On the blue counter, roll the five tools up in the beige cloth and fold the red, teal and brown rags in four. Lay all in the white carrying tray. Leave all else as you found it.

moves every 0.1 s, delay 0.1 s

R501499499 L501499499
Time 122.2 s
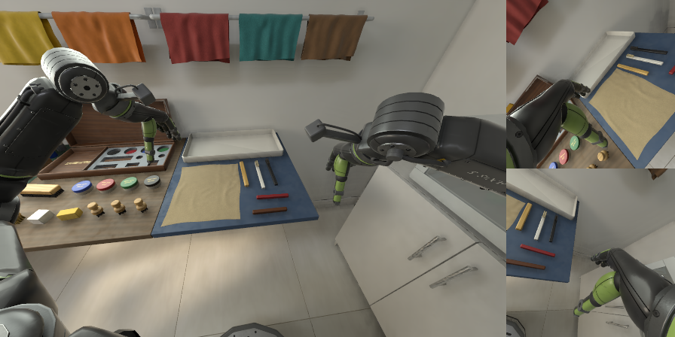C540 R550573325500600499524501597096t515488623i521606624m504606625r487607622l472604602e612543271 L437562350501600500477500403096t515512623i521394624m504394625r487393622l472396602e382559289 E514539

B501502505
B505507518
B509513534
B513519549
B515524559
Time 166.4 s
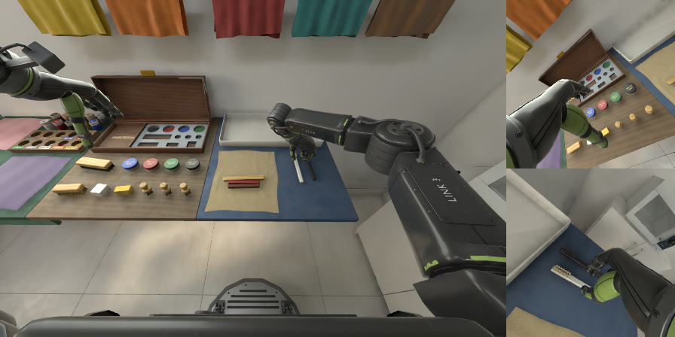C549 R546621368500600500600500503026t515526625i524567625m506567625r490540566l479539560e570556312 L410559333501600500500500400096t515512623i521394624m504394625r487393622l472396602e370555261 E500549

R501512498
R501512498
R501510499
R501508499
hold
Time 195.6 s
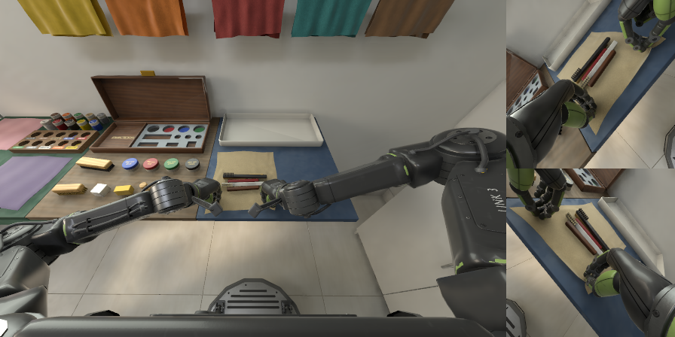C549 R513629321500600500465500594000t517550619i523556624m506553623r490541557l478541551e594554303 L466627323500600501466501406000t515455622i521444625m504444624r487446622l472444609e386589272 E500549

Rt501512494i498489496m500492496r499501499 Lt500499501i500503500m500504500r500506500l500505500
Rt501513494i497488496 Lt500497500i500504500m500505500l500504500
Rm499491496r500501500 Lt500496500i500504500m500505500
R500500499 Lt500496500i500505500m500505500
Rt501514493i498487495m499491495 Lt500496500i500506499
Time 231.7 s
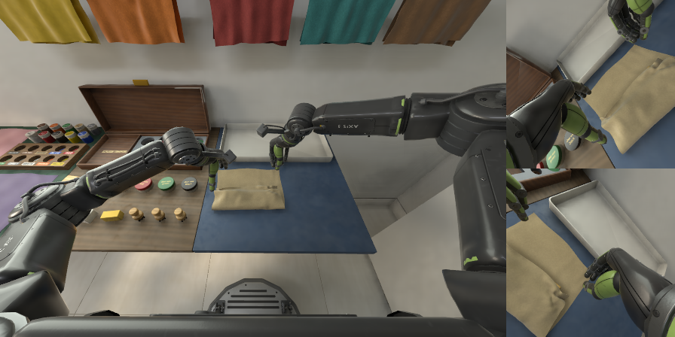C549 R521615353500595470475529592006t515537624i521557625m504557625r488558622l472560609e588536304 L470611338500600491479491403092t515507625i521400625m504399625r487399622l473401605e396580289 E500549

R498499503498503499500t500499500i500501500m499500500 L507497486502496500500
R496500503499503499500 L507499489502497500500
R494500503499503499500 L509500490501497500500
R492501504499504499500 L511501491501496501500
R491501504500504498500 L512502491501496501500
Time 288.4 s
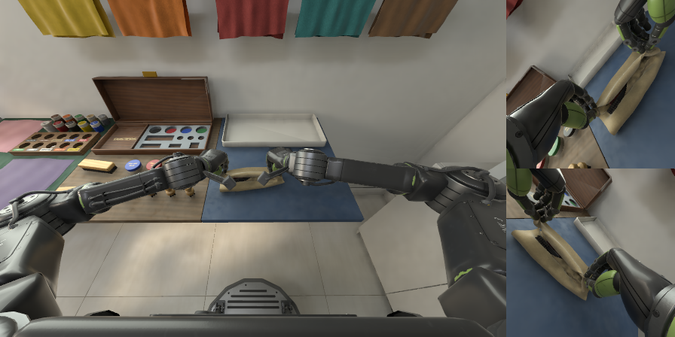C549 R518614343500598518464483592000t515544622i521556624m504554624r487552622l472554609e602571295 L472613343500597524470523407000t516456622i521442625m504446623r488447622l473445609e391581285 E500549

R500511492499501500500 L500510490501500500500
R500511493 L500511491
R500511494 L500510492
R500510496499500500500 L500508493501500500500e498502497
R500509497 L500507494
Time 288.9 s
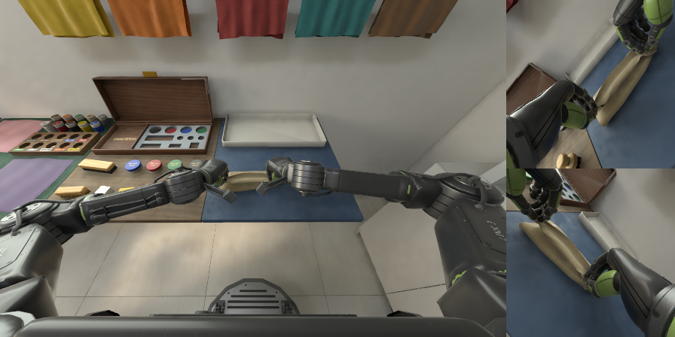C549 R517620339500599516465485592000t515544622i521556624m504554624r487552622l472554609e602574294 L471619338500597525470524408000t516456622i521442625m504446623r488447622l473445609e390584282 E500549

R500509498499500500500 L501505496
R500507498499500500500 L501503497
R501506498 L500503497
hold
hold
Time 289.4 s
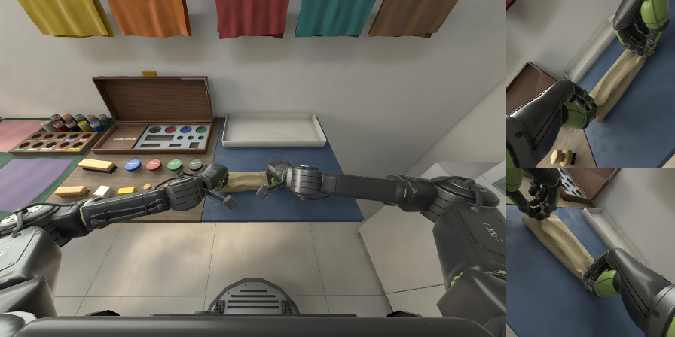C549 R518625339500599514465486593000t515544622i521556624m504554624r487552622l472554609e601576293 L471621337500597526470525408000t516456622i521442625m504446623r488447622l473445609e390585281 E500549

hold
hold
hold
hold
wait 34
R500500498 L500500496
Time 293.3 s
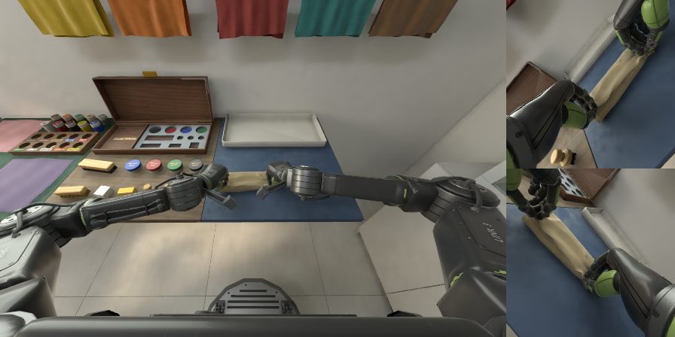C549 R518625339500599514465486593000t515544622i521556624m504554624r487552622l472554609e602576293 L471621337500597526470525408000t516456622i521442625m504446623r488447622l473445609e390585281 E500549

R500501496 L500501493499500500500
R501501495 L500502492
R501502495 L500502492499500500500
R500502496499500501500 L500504494498500500500
R500502497 L500505496497500500500
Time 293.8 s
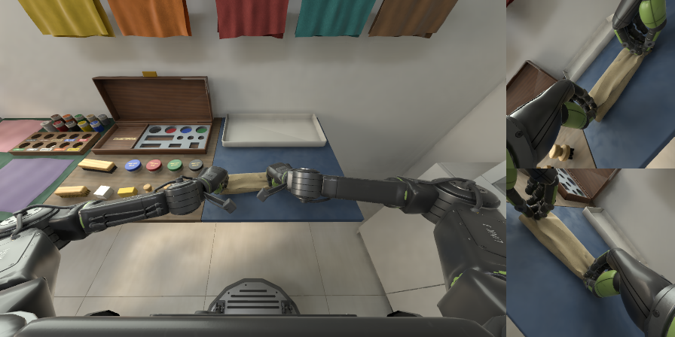C549 R518626337500599515465486593000t515544622i521556624m504554624r487552622l472554609e602577292 L471622334500597525470524408000t516456622i521442625m504446623r488447622l473445609e389586280 E500549

R500502497499500500500 L500505497
R500502497 L500505498498500501500
R500502498499500500500
hold
hold
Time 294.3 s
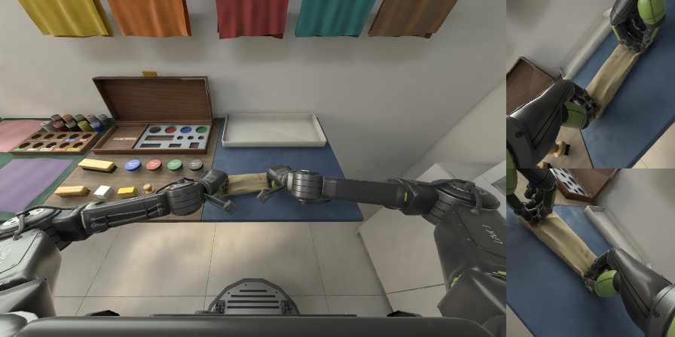C549 R518627336499599513465488593000t515544622i521556624m504554624r487552622l472554609e602577292 L471625333500598521470520407000t516456622i521442625m504446623r488447622l473445609e390587280 E500549

R501500499499500499500i500493498
Rt501503499i500497499m500501500r500503500l500503500 L499499498499500500500t500496498i499505498m500498500r500497500l499497500
R500499498499500500500t500492501i500504500m500507501r500508500l500508500 L499499498498500500500t499507501i500498499m500493501r500492500l500493500
R500499497498500500500t500485503i500509501m500510501r500513500l500511500 L499499498498500500500t499515503i500493501m500490502r500489500l500488500
R501499497t500484502i500510501m500509501r500511500 L500499497498500500500t499516503i500492501m500491502
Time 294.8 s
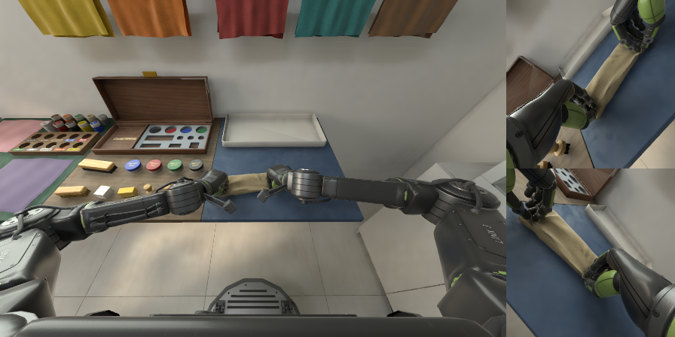C549 R518627336499599511465489593000t515543622i521556624m504557624r487555622l472557609e602577292 L471625333500598519470518406000t516457622i521442624m504443624r488444622l472442609e389586280 E500549

R501498498498500500500t500491501i500508501l501507500 L500499497498500500500m500495501r500494500l500494500
R501499497i500505500 L500499497497500500500t500504500
R500499496498500500500l500502500 L499499496497500500500r500499500
R500500494497500500500 L499499495497500500500
R501499494497500500500 L499499494496500499500
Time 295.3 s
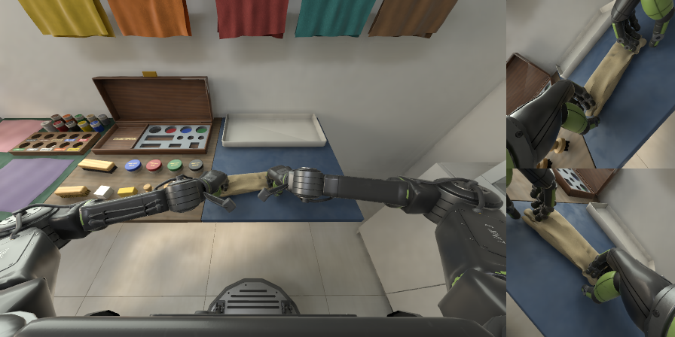C549 R518627334500600507465493593023t515528624i521567625m504565625r487566622l473568609e602576292 L471625331500599514470514406023t515472624i521434625m504435626r488434622l472432609e389585280 E500549

R501499493496500500500i500498500 L500500493495500500500
R501500491496500500500 L500500492495500500500
R501500490496500500500 L500500492496500500500
R501500490496500500500 L499500492496500500500
R501499491497500500500 L499500491495500500500
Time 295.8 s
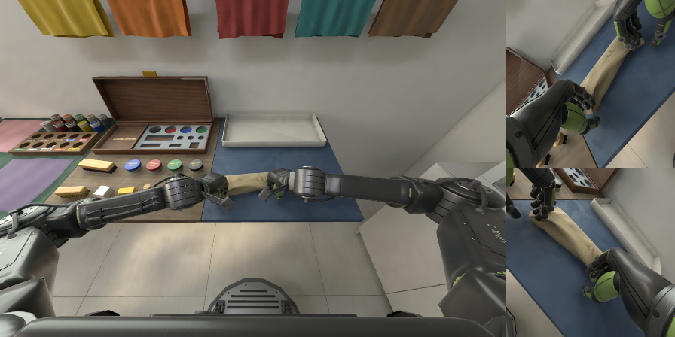C549 R519627330499600500465500594022t515528624i521566625m504565625r487566622l472568609e603576292 L471626327500600506470506405023t515472624i521434625m504434626r488434622l472432609e389585280 E500549

R501499490497500500500 L499499491495500500500
R501499490497500500500 L500498492496500500500
R501499491497500500500 L500498493497500500500
R501499493497500500500 L499499494497500500500
R502497496497500500500 L499498495496500500500
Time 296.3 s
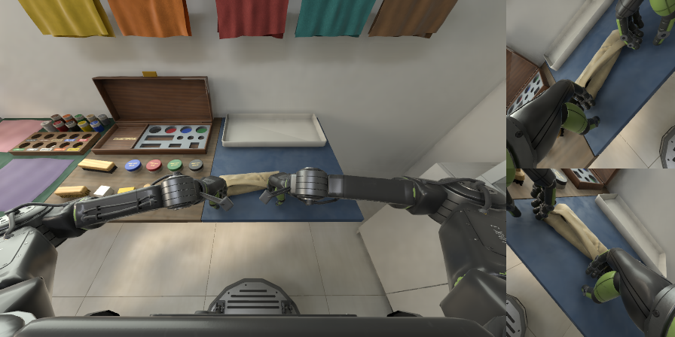C549 R519627325499600494465505594022t515528624i521566625m504566625r487566622l472568609e604575291 L470626323500600498470498405023t515472624i521434625m504434626r488434622l472432609e388584280 E500549

R503493498496500500500 L498493498496500500500e499492504
R504487499496500500500 L497488500496500500500
R505480500496500500500 L496482500495500500500
R505476499496500500500 L495478500495500500500
R505477499496500500500 L495479500497500500500
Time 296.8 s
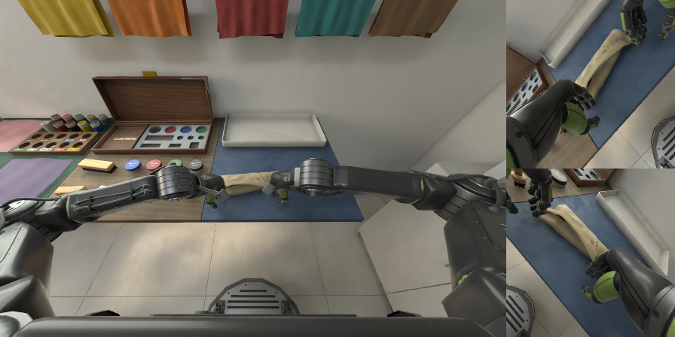C549 R521622324499599487465512593022t515528624i521566625m504566625r487566622l472568609e605572292 L469621322500600490470491405023t515472624i521434625m504434626r488434622l472432609e387580281 E500549

R505482500497500500500 L496483500498500500500
R503490500 L498490499498500500500
R501496499 L500496499
R500499499
hold
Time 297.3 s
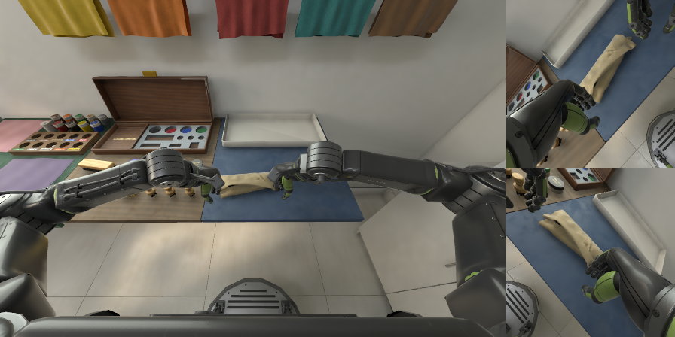C549 R523615324499599483465516592022t515528624i521566625m504566625r487566622l472568609e606567292 L467614322500599486470487406023t515472624i521434625m504434626r488434622l472432609e387576283 E500549

hold
L500499499
hold
hold
hold
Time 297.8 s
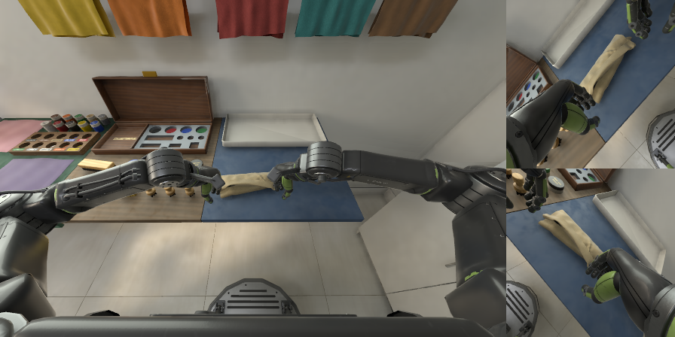C549 R523615324499599483465516592022t515528624i521566625m504566625r487566622l472568609e606567292 L467614322500599486470487406023t515472624i521434625m504434626r488434622l472432609e387576283 E500549

hold
hold
hold
hold
hold
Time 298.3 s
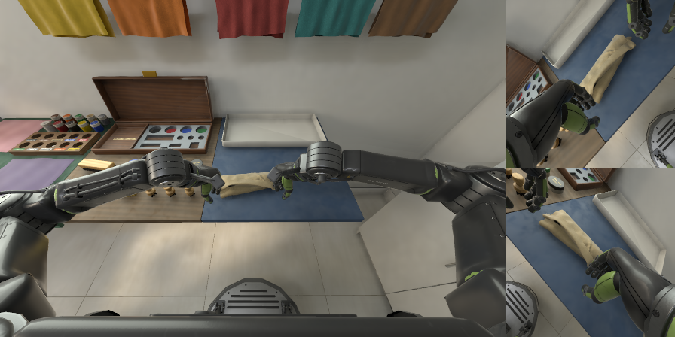C549 R523615324499599483465516592022t515528624i521566625m504566625r487566622l472568609e606567292 L467614322500599486470487406023t515472624i521434625m504434626r488434622l472432609e387576283 E500549

hold
hold
hold
hold
hold
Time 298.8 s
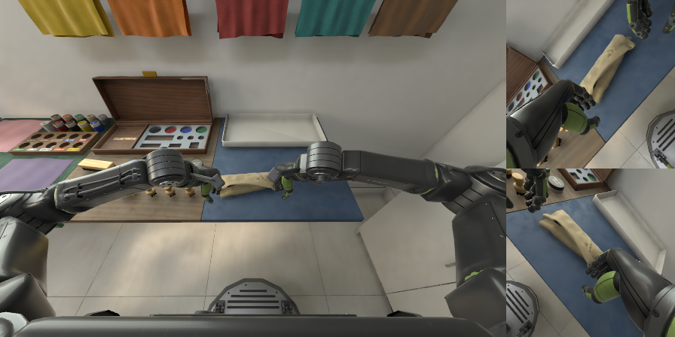C549 R523615324499599483465516592022t515528624i521566625m504566625r487566622l472568609e606567292 L467614322500599486470487406023t515472624i521434625m504434626r488434622l472432609e387576283 E500549

hold
hold
hold
hold
hold
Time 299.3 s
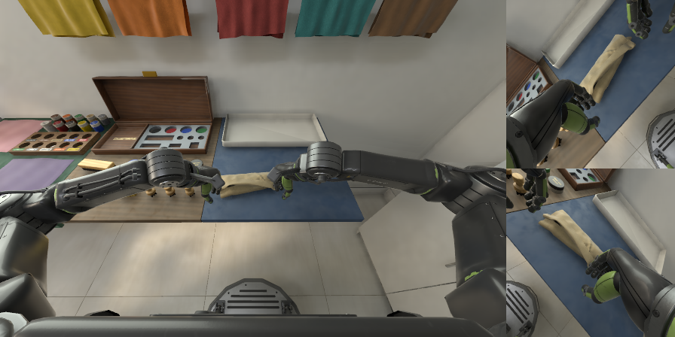C549 R523615324499599483465516592022t515528624i521566625m504566625r487566622l472568609e606567292 L467614322500599486470487406023t515472624i521434625m504434626r488434622l472432609e387576283 E500549

hold
hold
hold
hold
hold
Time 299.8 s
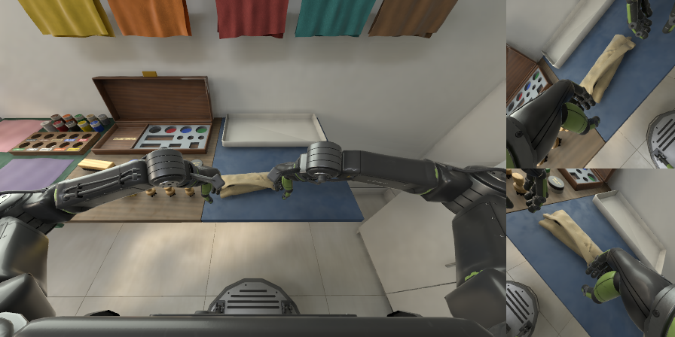C549 R523615324499599483465516592022t515528624i521566625m504566625r487566622l472568609e606567292 L467614322500599486470487406023t515472624i521434625m504434626r488434622l472432609e387576283 E500549

hold
hold
hold
hold
hold
hold
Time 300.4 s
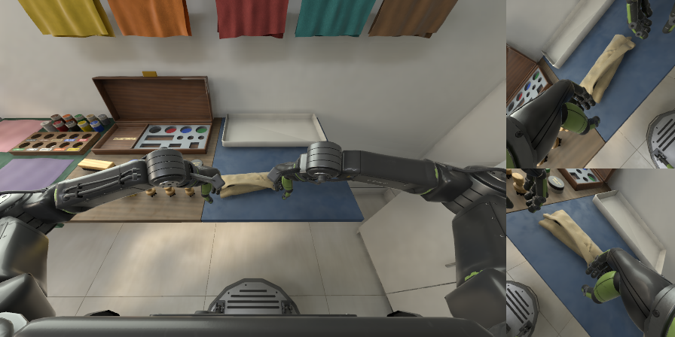C549 R523615324499599483465516592022t515528624i521566625m504566625r487566622l472568609e606567292 L467614322500599486470487406023t515472624i521434625m504434626r488434622l472432609e387576283 E500549

hold
hold
hold
hold
hold
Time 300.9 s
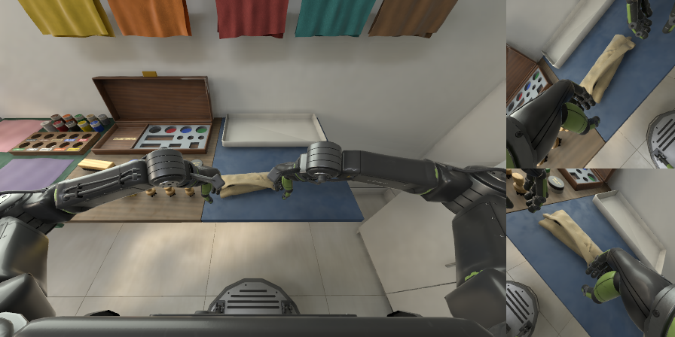C549 R523615324499599483465516592022t515528624i521566625m504566625r487566622l472568609e606567292 L467614322500599486470487406023t515472624i521434625m504434626r488434622l472432609e387576283 E500549

hold
hold
hold
hold
hold
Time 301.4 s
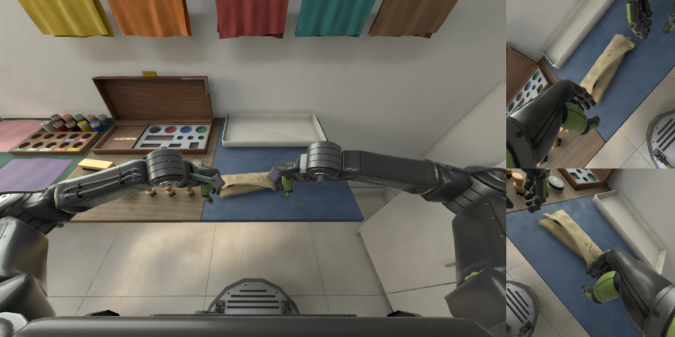C549 R523615324499599483465516592022t515528624i521566625m504566625r487566622l472568609e606567292 L467614322500599486470487406023t515472624i521434625m504434626r488434622l472432609e387576283 E500549

hold
hold
hold
R506497500500501499500t500499500i500501500m500501500r500501500l500501500 L501498501501499500500t500508500i500492500m500492500r500492500l500492500
R511494502501502499500 L502496503
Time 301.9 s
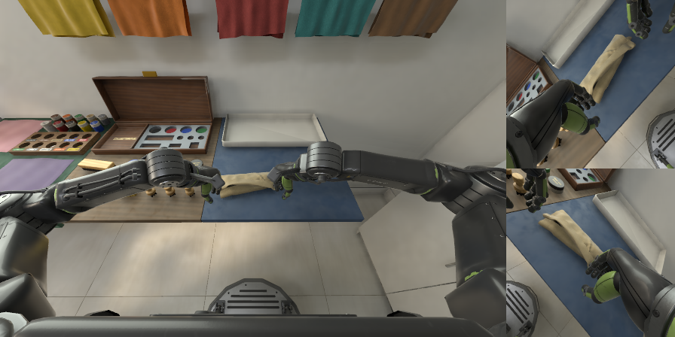C549 R523615324499599483465516592022t515528624i521566625m504566625r487566622l472568609e606567292 L467614322500599486470487406023t515472624i521434625m504434626r488434622l472432609e387576283 E500549

R515492503503503499500 L502495505502499501500i500494500
R518492503503503499500 L502495506503498501500
R520491504503504499500 L503494506503497500500
R521491504503504500500 L504494506503497500500
R521492505503503500500 L504495507503497501500
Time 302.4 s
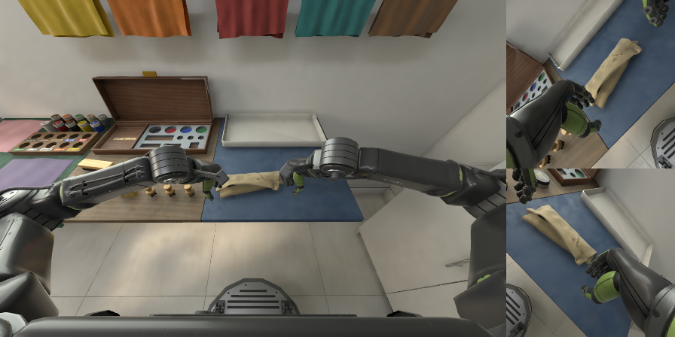C549 R532611326500599488472512595024t515527624i521567625m504566625r487567622l472568609e612565287 L468612325500600490474491404038t515480624i521427626m504427626r488426622l472424609e389576285 E500549

R520493505503503499500 L504497507503497501500
R520494506503503499500 L506498507503497500500
R519495507503503500500 L508499507503496500500
R520495508504503500500 L512500508503494500500
R520495509504503500500 L515499509503493500500
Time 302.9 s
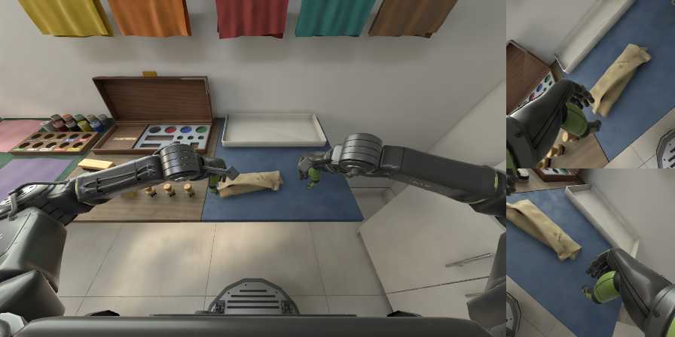C549 R543608330500600493477506597024t515527624i521567625m504566625r487567622l472568609e618562279 L472611330500600496481496402038t515480624i521427626m504427626r488426622l472424609e393577289 E500549

R519496509503503500500 L518499509504492500500
R518497508503502500500 L519499509504492500500e524503516
R514497506503502500500 L520499509504492500500e525502516
R510497505 L520499509504492500500e528502515
R505498503501501499500 L519500508503492500500
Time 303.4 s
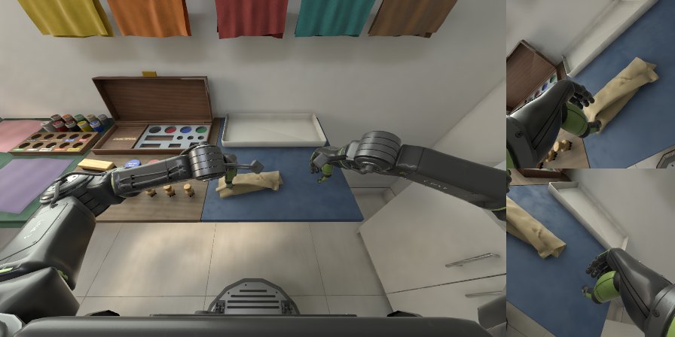C549 R552607335500600499481501598024t515527624i521567625m504566625r487567622l472568609e623561273 L482611336500600502495502400038t515480624i521427625m504427626r488426622l472424609e405580297 E500549

L518499508503492500500
L515499507503494500500
L513499506503495500500
R499498498 L510500505503496499500
L508502505503497500500
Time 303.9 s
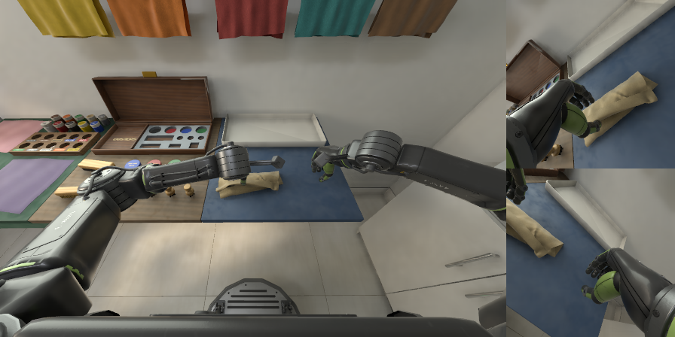C549 R553607336501600499482501598024t515527624i521567625m504566625r487567622l472568609e623561272 L491611340499600507508507401038t515480624i521427626m504427626r488426622l472424609e417581302 E500549

L507505504502497500500
L506507504502497499500
L505509504502498499500
L505508503502498500500
L504506502502498500500
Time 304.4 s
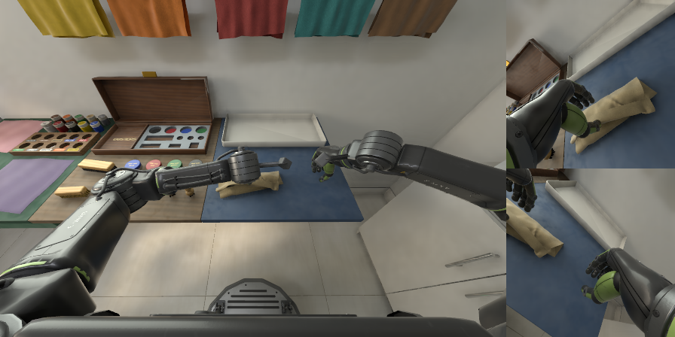C549 R553606336501600499482501598024t515527624i521567625m504566625r487567622l472568609e623561272 L495615343500599511513511401038t515480624i521427626m504427626r488426622l472424609e422584303 E500549

L503505501
hold
L500500500
hold
hold
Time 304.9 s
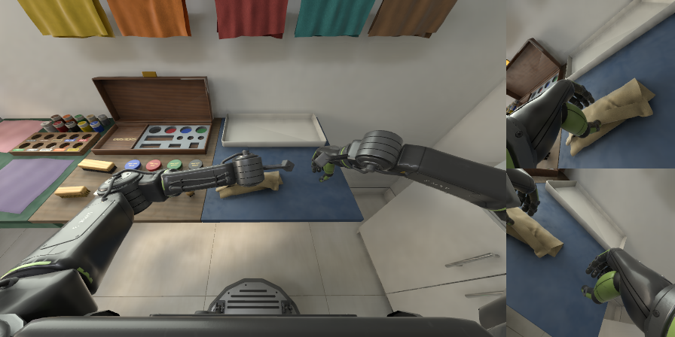C549 R553606336501600499482501598024t515527624i521567625m504566625r487567622l472568609e623561272 L496617344499599512514512402038t515480624i521427626m504427626r488426622l472424609e424585303 E500549

hold
hold
hold
R498499500
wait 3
L499503498
L499507497
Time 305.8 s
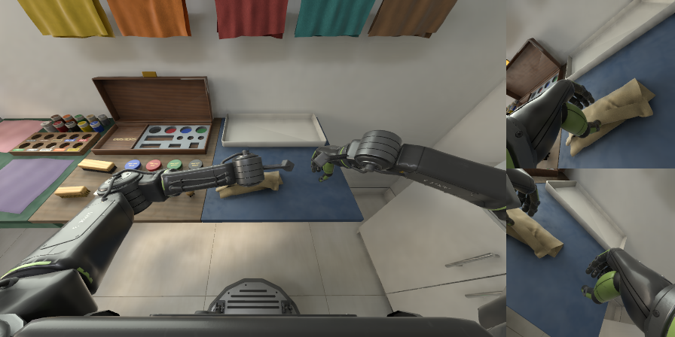C549 R553607336501600499482501598024t515527624i521567625m504566625r487567622l472568609e623561272 L496617344499599512514512402038t515480624i521427626m504427626r488426622l472424609e424585303 E500549

L499510496
L499510496
L499508497
L499506497e499500500
L499503498
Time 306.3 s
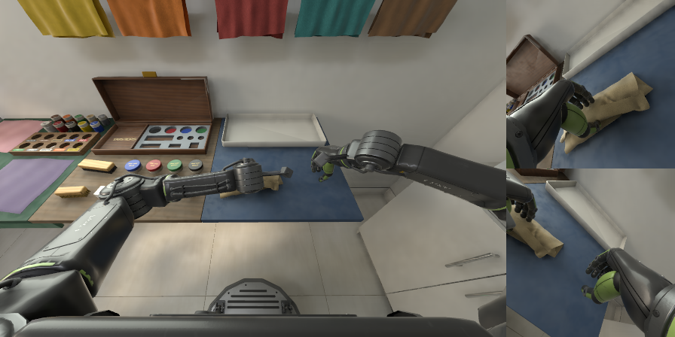C549 R553606336501600499482501598024t515527624i521567625m504566625r487567622l472568609e623561272 L496623343499599512514512402038t515480624i521427626m504427626r488426622l472424609e424588302 E500549

hold
hold
Lt500495500i500505500m500506500r500505500l500505500
hold
Li500505500r500505500l500505500
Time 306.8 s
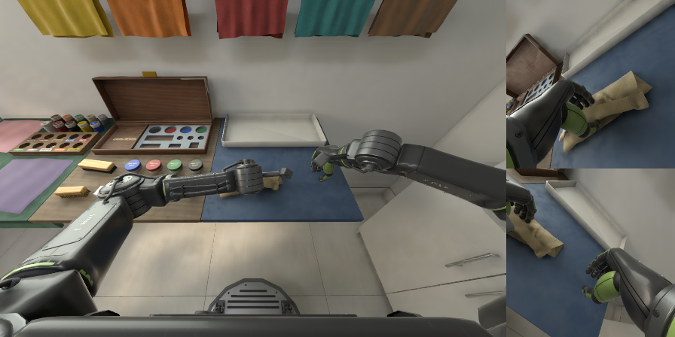C549 R553606336501600499482501598024t515527624i521567625m504566625r487567622l472568609e623561272 L496623343499599512514512402034t515478624i521429626m504430626r488429622l472427609e424587302 E500549

Lm500501499r500506500l500506500
Lt501490498i500506499m500503499r500506500l500506500
Lt501484496i500509497m500505498
Lt501483496i500509498
Lt501488497m500503499r500502500l500502500
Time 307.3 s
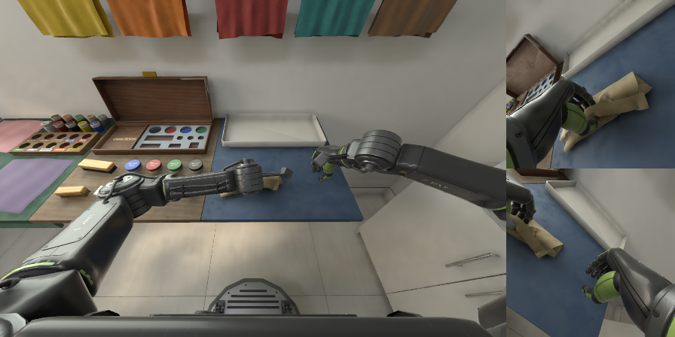C549 R553606336501600499482501598024t515527624i521567625m504566625r487567622l472568609e623561273 L496623343500599512514512402018t515468623i521436624m504435624r488437622l472435609e424587302 E500549

R499499499 Lt501492498i500506499m500503500r500502500
Lt500495499i500505499m500503500r500503500l500503500
Li500506499m500503500r500503500
Lt500495499m500503500r500503500l500503500
Lt501495499i499506499m500503500r500503500
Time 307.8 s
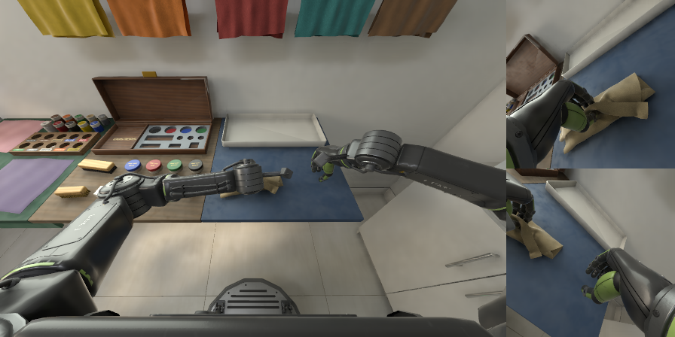C549 R553606336501600499482501598024t515527624i521567625m504566625r487567622l472568609e623561272 L496623343499599512514512402005t516459621i521440624m504439624r487440622l472438609e424587302 E500549

Lt501494498i499507498m500504499r500503499l500503500
Lt501494498m500504499r500504499
Li500507498l501502500
hold
Lt500497500i500505499l500501500
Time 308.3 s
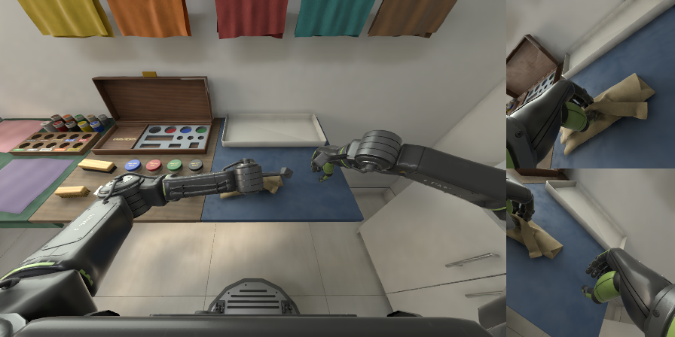C549 R553606336501600499482501598024t515527624i521567625m504566625r487567622l472568609e623561272 L496623343499599513514513402003t516459621i521441625m504441624r487443622l472442609e424587302 E500549

Lt500500501i500503499m500501500r500502500l500501500
Lt500502501r500503500l500501500
Lt500501500m500502500l500501500
Ll500501500
Li500503500m500501500
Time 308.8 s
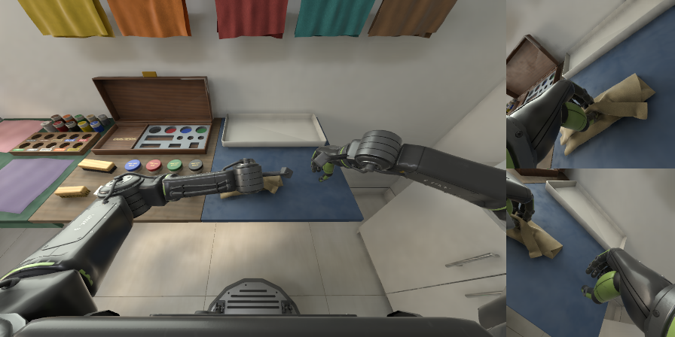C549 R553606336501600499482501598024t515527624i521567625m504566625r487567622l472568609e623561272 L496623343499599513514513402004t516461622i521442624m504442624r487444622l472443609e424587302 E500549

Lt500498500m500501500
hold
L499500499t500497500i500505499m500502500
L499495500498500499500t501495498i500506498r500502500l500501500
L499491502496500499500t501493498i500506498m500503499l500502500
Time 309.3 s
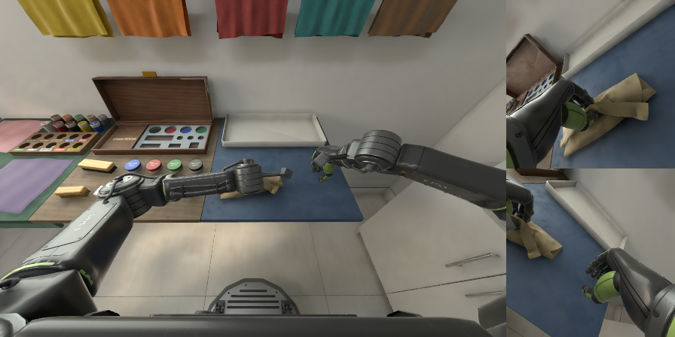C549 R553606336501600499482501598024t515527624i521567625m504566625r487567622l472568609e623561272 L496623343500599512514512402001t516460622i521444625m504444625r487446622l472444609e424587302 E500549

L499489504495501500500t501493498i499505498r500502500
L499489505495501500500t501492498i499506498m500503499
L499488505495501500500t501491497i499507498l500501500
L499488506495501500500t501490496i500508497m500503499r500501500
L499487508494501500500l500501500
